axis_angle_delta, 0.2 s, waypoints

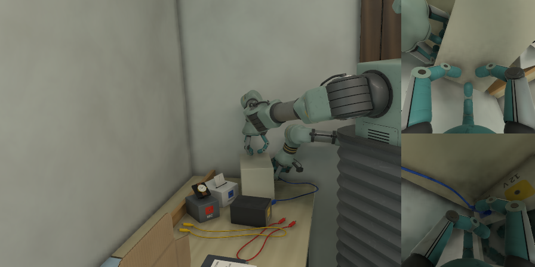R 620 74 44, 42 12 -90, 32 91 27, 33, tips 0 28 101, 20 12 133, -20 11 132. L 659 171 158, 0 0 -100, -55 83 0, 29, tips 0 23 133, 19 -11 132, -19 -11 132. Base. Camera -652 858 625, 92 -31 -24, -34 -94 -8

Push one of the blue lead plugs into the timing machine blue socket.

right position: -0.1 0.0 -1.2; rotation: -0.92 0.39 -0.05 0.2; thumb: 0.0 0.1 0.1; index: 0.0 0.0 0.0; middle: 0.0 0.0 0.0
left position: 0.0 0.1 -0.8; gripper: 2.9; thumb: 0.0 0.0 0.0; index: 0.0 0.0 0.0; middle: 0.0 0.0 0.0
base: 0.0 0.0 0.0
